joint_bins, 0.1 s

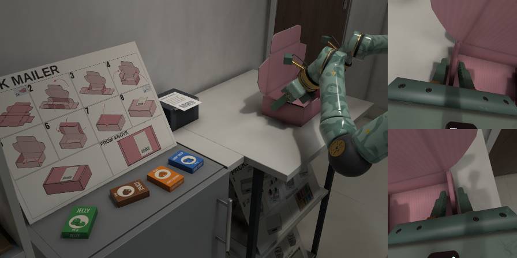R joints 66 31 -73 110 55 -101 102, 566 -111 52, 65 1 -76, 2 -100 0, 26. L joints 44 16 -46 109 43 -114 86, 564 100 52, 65 1 -76, 2 -100 0, 26. Torso joints 279. Base. Camera 72 1045 542, 58 -65 -49, -75 -66 -1

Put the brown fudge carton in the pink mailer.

135 133 134 134 151 119 125 61 129 116 147 130 155 88 140 93 128 128 128 128
